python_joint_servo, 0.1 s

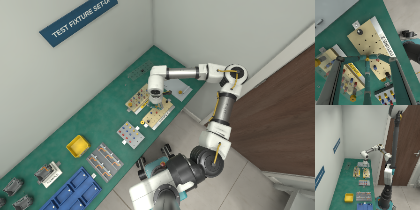R joints 112 52 -105 116 -84 82 102, 455 -158 47, 0 0 -100, -78 63 0, 8, tips 0 -11 199, 9 5 199, -9 5 199. Torso joints 242. Base. Camera 151 -31 939, 33 -15 -93, -42 -91 0
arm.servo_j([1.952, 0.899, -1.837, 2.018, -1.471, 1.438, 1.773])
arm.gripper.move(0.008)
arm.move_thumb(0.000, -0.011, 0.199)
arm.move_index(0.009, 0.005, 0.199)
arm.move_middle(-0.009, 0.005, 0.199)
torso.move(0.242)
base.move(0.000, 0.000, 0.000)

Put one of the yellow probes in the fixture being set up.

arm.servo_j([1.945, 0.896, -1.857, 2.018, -1.485, 1.416, 1.775])
arm.gripper.move(0.000)
arm.move_thumb(0.000, -0.006, 0.198)
arm.move_index(0.005, 0.002, 0.197)
arm.move_middle(-0.005, 0.002, 0.197)
